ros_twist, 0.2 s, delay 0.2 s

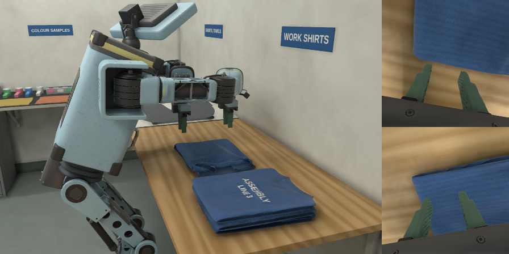R 538 56 129, 1 1 -100, -1 -100 -1, 42. L 318 55 127, -1 -1 -100, -1 -100 1, 42. Base. Camera -69 -1313 588, 28 91 -30, 95 -30 -1

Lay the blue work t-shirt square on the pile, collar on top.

right_twist: {linear: {x: 0.000, y: 0.000, z: 0.000}, angular: {x: 0.00, y: 0.00, z: 0.00}}
right_gripper: {position: 0.042}
left_twist: {linear: {x: 0.000, y: 0.000, z: 0.000}, angular: {x: 0.00, y: 0.00, z: 0.00}}
left_gripper: {position: 0.042}
cmd_vel: {linear: {x: 0.003, y: 0.113}, angular: {z: 0.01}}
